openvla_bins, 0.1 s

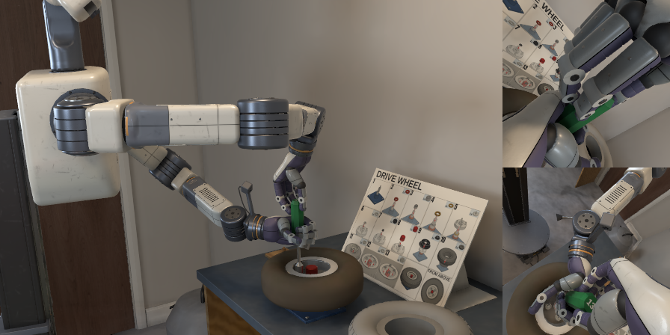R 110 96 1509, 29 96 -1, -64 20 74, 25, tips 15 27 124, 22 66 125, 4 68 125, -12 63 122, -28 65 110. L 144 159 1472, 48 21 -85, -88 11 -46, 10, tips 8 -8 123, 19 -32 83, 6 -33 83, -9 -31 79, -18 -33 71. Base. Camera 1562, -6 -97 -24

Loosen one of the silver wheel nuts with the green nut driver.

128 128 128 126 86 118 26 128 130 127 128 127 128 128 127 128 128 127 128 128 127 128 128 128 128 128 128 128 27 128 128 128 128 128 128 128 128 128 128 128 128 128 128 128 128 128 128
